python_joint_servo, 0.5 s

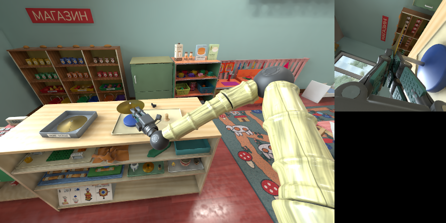R joints 111 25 55 127 -23 72 38, 715 122 117, 82 54 16, 14 9 -99, 3. Torso joints 394. Base. Camera 139 -7 501, 82 -6 -57, -8 -100 0
arm.servo_j([1.935, 0.431, 0.953, 2.212, -0.398, 1.264, 0.660])
arm.gripper.move(0.003)
torso.move(0.394)
base.move(0.000, 0.000, 0.000)

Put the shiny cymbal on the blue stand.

arm.servo_j([1.926, 0.430, 0.948, 2.210, -0.410, 1.270, 0.662])
arm.gripper.move(0.024)
